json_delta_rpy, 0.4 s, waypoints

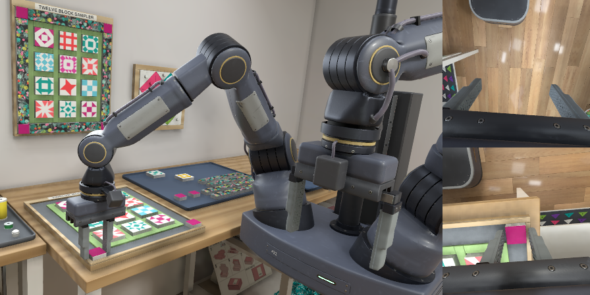R 512 -308 35, 0 0 -100, 100 3 0, 39. L 415 164 229, 0 0 -100, 0 100 0, 110. Base. Camera 829 351 421, -70 -69 -19, -71 70 9

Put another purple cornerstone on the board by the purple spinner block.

{"right": {"position": {"x": -2.5, "y": -1.1, "z": 16.1}, "rotation": {"roll": -0.1, "pitch": -0.1, "yaw": 0.0}}, "left": {"position": {"x": 0.1, "y": 0.1, "z": 0.0}}}
